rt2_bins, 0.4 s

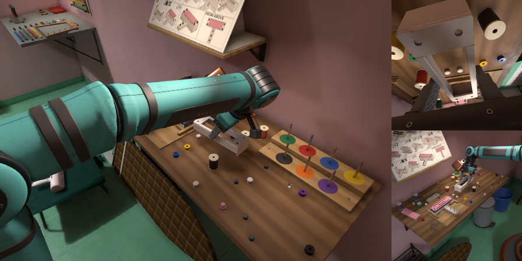R 671 78 89, -3 49 -87, -100 -6 0, 57. Camera 214 -334 588, 51 59 -63, 74 -67 -3

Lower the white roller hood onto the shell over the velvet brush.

0 115 197 147 129 130 120 145
